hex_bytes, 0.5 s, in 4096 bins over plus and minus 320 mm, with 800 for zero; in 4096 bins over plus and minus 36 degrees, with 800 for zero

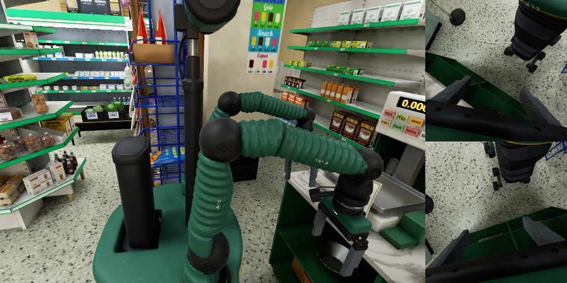R 333 484 402, 0 100 0, -15 0 99, 110. L 371 488 730, -3 94 -34, -52 28 81, 103. Base. Camera 715, 2 41 91, 100 -4 0

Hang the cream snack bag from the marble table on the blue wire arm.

80080080080080080000078C7D9800AC094D4C6186800800800
